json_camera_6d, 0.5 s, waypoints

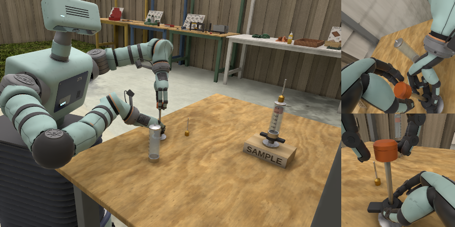R -45 58 972, 33 41 85, 86 24 -45, 13, tips 16 22 104, 16 56 106, 5 38 53. L -38 -32 940, -6 91 40, -29 -40 87, 35, tips 13 -16 105, 20 -63 105, 6 -63 105. Base. Camera 480, 5 -92 -39
{"right": {"position": [-0.045, 0.058, 0.972], "rotation": [0.392, -0.879, 0.271, 0.858, 0.244, -0.452], "gripper": 0.013, "thumb": [0.016, 0.022, 0.104], "index": [0.016, 0.056, 0.106], "middle": [0.005, 0.038, 0.053]}, "left": {"position": [-0.038, -0.032, 0.940], "rotation": [-0.957, 0.064, -0.284, -0.285, -0.401, 0.870], "gripper": 0.035, "thumb": [0.013, -0.016, 0.105], "index": [0.020, -0.063, 0.105], "middle": [0.006, -0.063, 0.105]}, "base": [0.000, 0.000, 0.000]}

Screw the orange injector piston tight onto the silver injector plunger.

{"right": {"position": [-0.045, 0.061, 0.974], "rotation": [0.395, -0.877, 0.273, 0.859, 0.247, -0.450], "gripper": 0.000, "thumb": [0.015, 0.042, 0.098], "index": [0.017, 0.034, 0.097], "middle": [0.005, 0.038, 0.053]}, "left": {"position": [-0.037, -0.032, 0.939], "rotation": [-0.098, 0.389, -0.916, -0.993, -0.093, 0.067], "gripper": 0.035, "thumb": [0.013, -0.015, 0.105], "index": [0.020, -0.062, 0.105], "middle": [0.006, -0.063, 0.105]}, "base": [0.000, 0.000, 0.000]}
